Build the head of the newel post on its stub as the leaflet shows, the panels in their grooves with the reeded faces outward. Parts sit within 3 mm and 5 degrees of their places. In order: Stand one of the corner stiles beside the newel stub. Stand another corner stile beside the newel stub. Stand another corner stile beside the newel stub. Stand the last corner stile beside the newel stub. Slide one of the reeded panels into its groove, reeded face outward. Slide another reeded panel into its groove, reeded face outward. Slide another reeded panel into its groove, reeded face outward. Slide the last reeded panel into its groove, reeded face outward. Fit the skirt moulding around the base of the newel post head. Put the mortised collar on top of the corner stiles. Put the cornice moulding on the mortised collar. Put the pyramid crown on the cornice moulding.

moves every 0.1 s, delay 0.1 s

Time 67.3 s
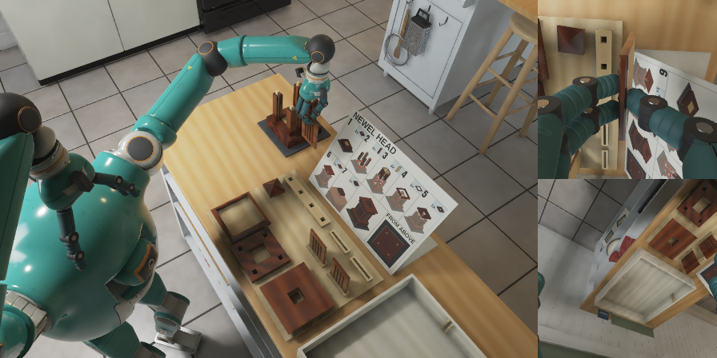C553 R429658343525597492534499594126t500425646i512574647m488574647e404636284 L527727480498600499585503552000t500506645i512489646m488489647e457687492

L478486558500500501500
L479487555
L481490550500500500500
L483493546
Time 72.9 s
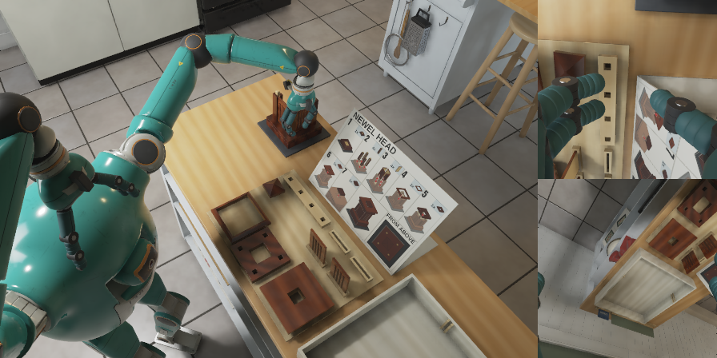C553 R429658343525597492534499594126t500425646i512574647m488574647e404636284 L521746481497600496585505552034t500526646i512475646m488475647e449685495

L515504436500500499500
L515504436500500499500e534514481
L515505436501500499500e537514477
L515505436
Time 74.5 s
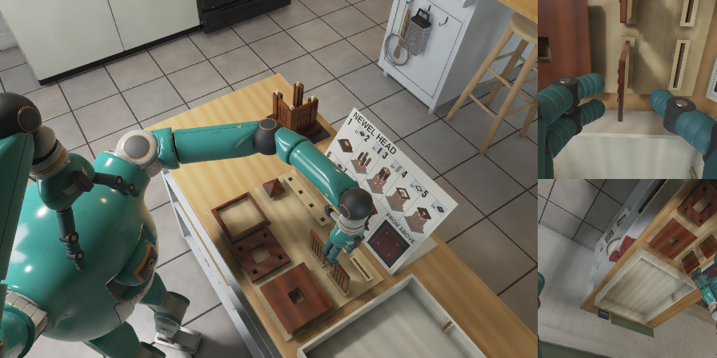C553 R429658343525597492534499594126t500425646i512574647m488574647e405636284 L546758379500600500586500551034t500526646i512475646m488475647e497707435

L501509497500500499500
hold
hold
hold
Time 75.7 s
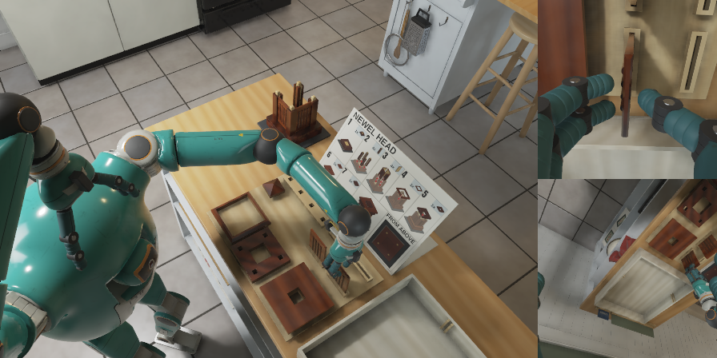C553 R429658343525597492534499594126t500425646i512574647m488574647e405637284 L546768376501600501586499551016t500516646i512482646m488484647e498712433

Lt500495500i500504500m500505500
Lt500495500i500504500m500505500
Lt500495500i500504500m500505500
Lt500495500i500504500m500505500
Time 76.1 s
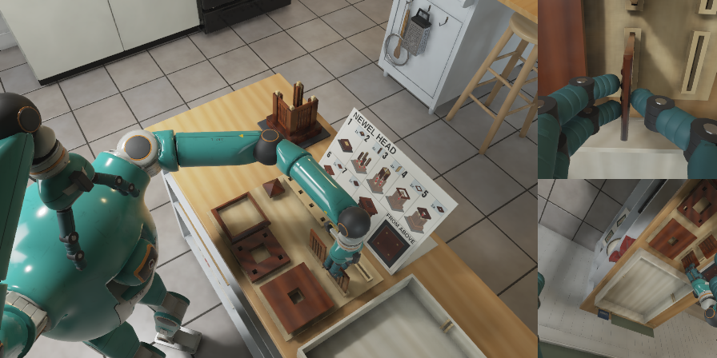C553 R429658343525597492534499594126t500425646i512574647m488574647e405637284 L546769376501600501586499551005t500510646i512487646m488489647e498712433

Lt500500499i500505500m500500499
Li500505500m500500499
Lt500493497i500503499m500506498
Lt500482492i500509496m500513495
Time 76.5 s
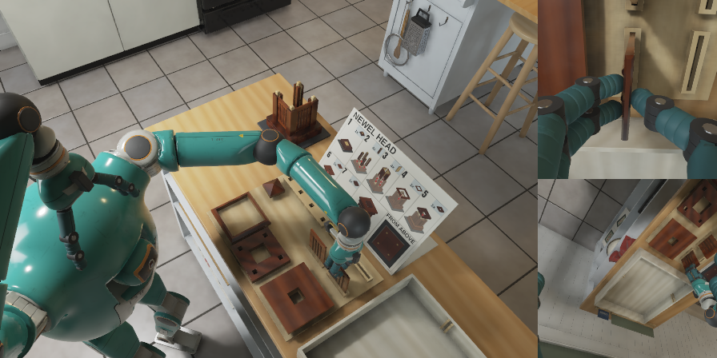C553 R429658343525597492534499594126t500425646i512574647m488574647e405637284 L546769376501600500586499551004t500511646i512490647m488489647e498712433

Lt500474487i500515492m500519492
L500498500t500474485i500518491m500521490
L500489500
L500478500t500476486
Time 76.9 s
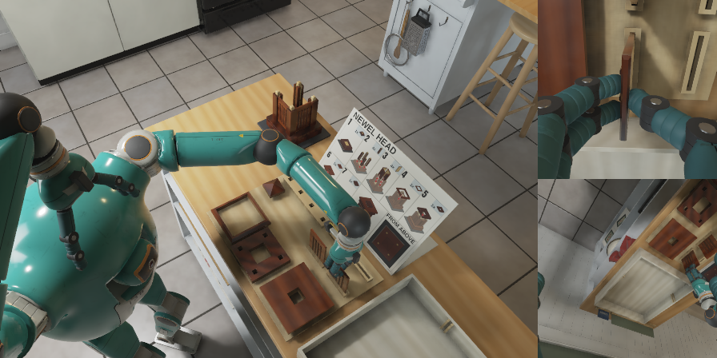C553 R429658343525597492534499594126t500425646i512574647m488574647e405637284 L546769376501600501586499551000t500507645i512490647m488490647e498712433

L500467500i500518490
L500459501
L499450503500502500500
L498445509500505500500
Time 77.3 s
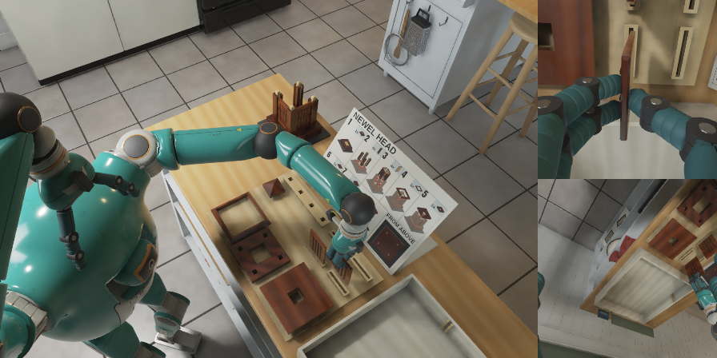C553 R429658343525597492534499594126t500425646i512574647m488574647e405636284 L546753376501600500586499551000t500507645i512490646m488491647e498706433

L493450526500512500500
L488462543501520501500e490476537
L486473554501525501500e485478548
L484479558500528501500
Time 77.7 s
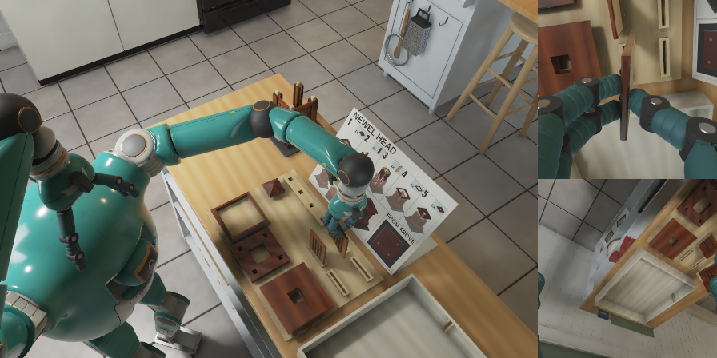C553 R429658343525597492534499594126t500425646i512574647m488574647e405636284 L543733390501600500595499531000t500507645i512490646m488491647e495695441

L483485559500529502500i500518491m500522489
L483487560501529502500
L483489560501530501500
L484491561500530501500
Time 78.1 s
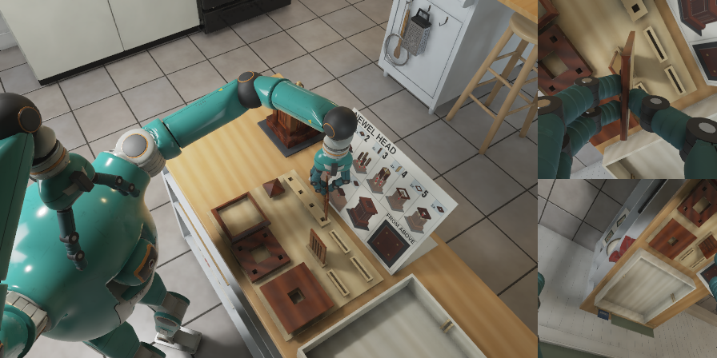C553 R429658343525597492534499594126t500425646i512574647m488574647e405636284 L535727416500600501599501488000t500507645i512490646m488491647e486690463

L484492560500529502500
L483494561501530502500
L483495561501530501500
L484495560501530501500
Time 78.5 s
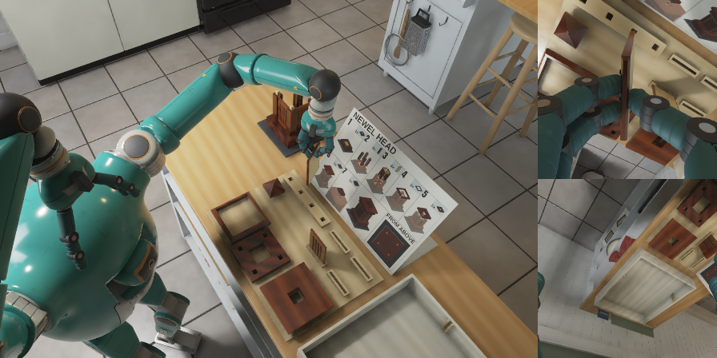C553 R429658343525597492534499594126t500425646i512574647m488574647e405636284 L528723442498600502584502446000t500507645i512490646m488491647e472689481

L483495561501531501500t500477487
L483496561500530501500
L484497561500530501500
L484498560501530501500
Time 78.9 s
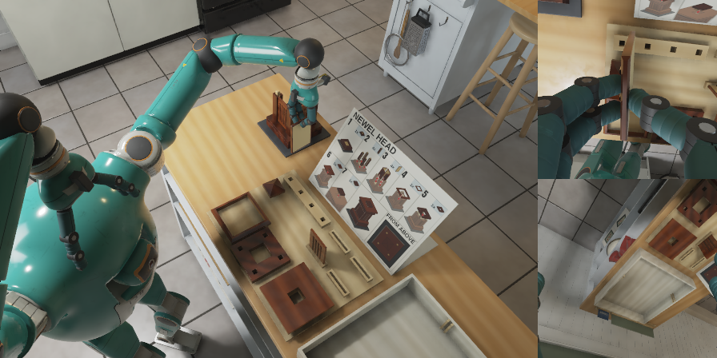C553 R429658343525597492534499594126t500425646i512574647m488574647e405636284 L520721469498600503552503415000t500507645i512490646m488491647e456685492

L483498561501531500500
L483498560501531500500
L484499561501530500500
L484500560501530500500
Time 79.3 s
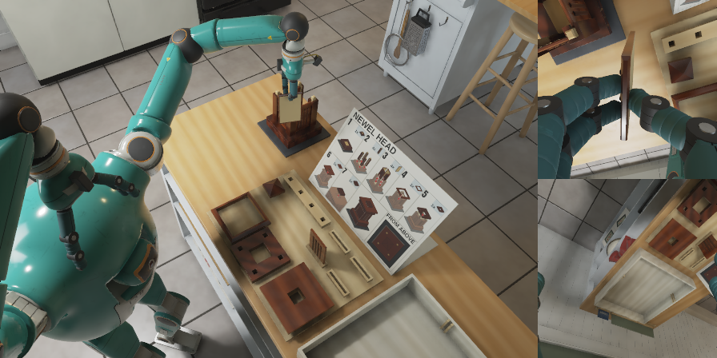C553 R429658343525597492534499594126t500425646i512574647m488574647e405636284 L513721496500600504509504401000t500507645i512490646m488491647e442681497

L485500559501529500500
L485499557501528500500e491502503
L486500551501526500500
L488500544501523500500
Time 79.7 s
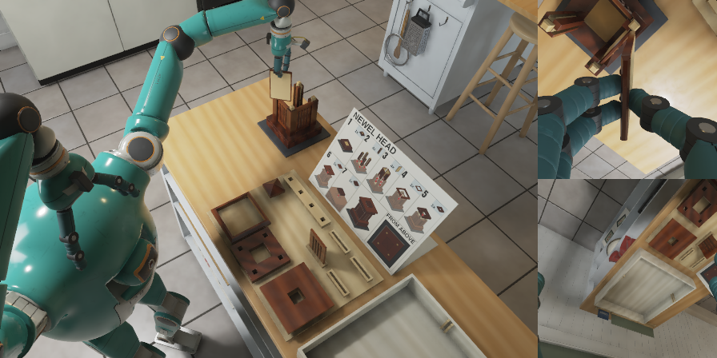C553 R429658343525597492534499594126t500425646i512574647m488574647e405636284 L506721522501600505468505406000t500507645i512490646m488491647e435680498

L490501538501519500500
L492501532501516500500m500523488
L494500525501513500500
L496500518501510500500
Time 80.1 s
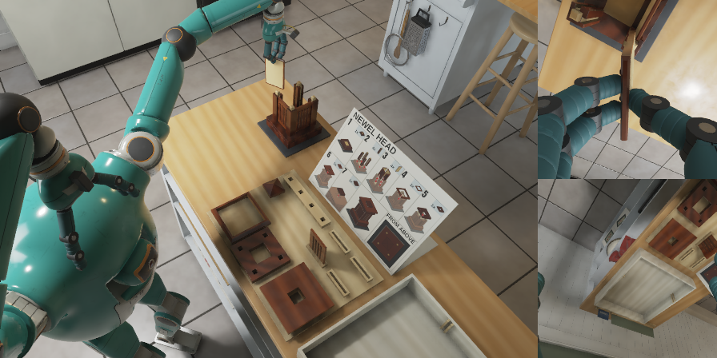C553 R429658343525597492534499594126t500425646i512574647m488574647e405636284 L501721537502600505444505418000t500507645i512490646m488491647e436681498

L497500510
hold
L500500500
hold
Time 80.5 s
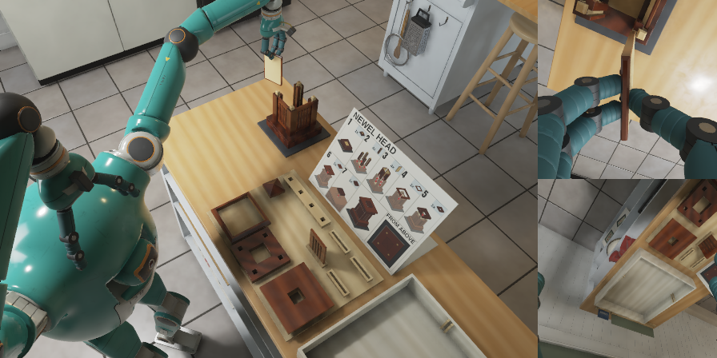C553 R429658343525597492534499594126t500425646i512574647m488574647e405636284 L500721541503600505438506422000t500507645i512490646m488491647e438681498

B499501499
B494504492
B483511480
B471519466
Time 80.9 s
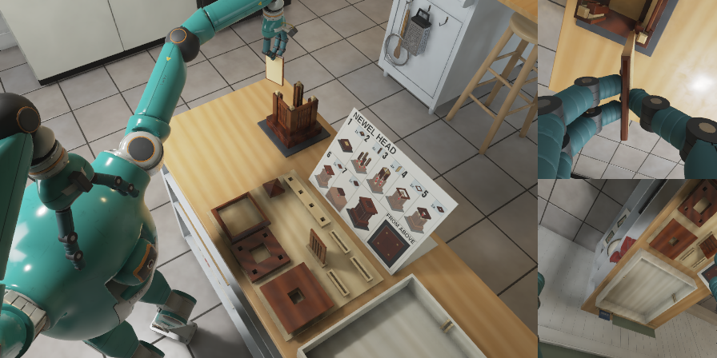C553 R428658344524597492536499593126t500425646i512574647m488574647e403636284 L502721540502600506437506423000t500507645i512490646m488491647e438681499

B462527454
B456532446
Lt500478488 B452534442
B452534441
